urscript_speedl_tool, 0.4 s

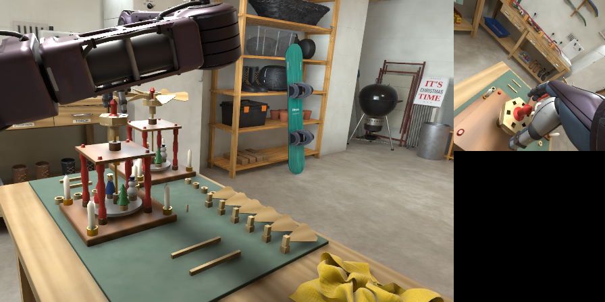R -259 124 809, 1 100 1, -65 0 76, 77, tips 13 -6 104, 20 84 105, 5 84 105, -9 34 56, -18 33 50. Base. Camera 422, 1 26 96, 100 -6 0

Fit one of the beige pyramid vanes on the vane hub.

speedl(in_tool([-0.055, -0.019, -0.045, 0.00, 0.00, 0.00]), a=5)
rq_move(13)
set_thumb([0.000, 0.000, 0.000])
set_index([0.000, 0.000, 0.000])
set_middle([0.000, 0.000, 0.000])
set_ring([0.000, 0.000, 0.000])
set_little([0.000, 0.000, 0.000])
set_base([0.000, 0.000, 0.000])
